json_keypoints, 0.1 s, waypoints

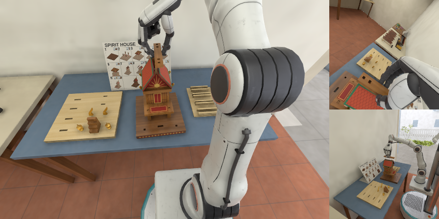R 545 146 344, 1 -2 -100, -2 100 -2, 27, tips 21 39 176, 34 87 178, 9 87 178, -15 61 80, -31 59 72. Base. Head -4 51. Camera 17 152 615, 63 -4 -78, -7 -100 0
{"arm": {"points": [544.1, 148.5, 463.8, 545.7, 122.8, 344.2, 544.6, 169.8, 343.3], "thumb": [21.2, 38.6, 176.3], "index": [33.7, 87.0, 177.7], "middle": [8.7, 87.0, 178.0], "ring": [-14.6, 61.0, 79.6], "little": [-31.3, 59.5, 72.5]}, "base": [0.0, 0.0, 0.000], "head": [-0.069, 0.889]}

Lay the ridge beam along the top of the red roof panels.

{"arm": {"points": [537.1, 164.3, 455.9, 538.2, 146.6, 336.0, 536.0, 179.7, 335.7], "thumb": [22.3, 53.5, 172.8], "index": [32.6, 80.9, 176.0], "middle": [8.1, 80.7, 175.1], "ring": [-15.0, 61.5, 79.2], "little": [-30.2, 58.5, 73.1]}, "base": [-0.1, -0.9, 0.000], "head": [-0.077, 0.889]}
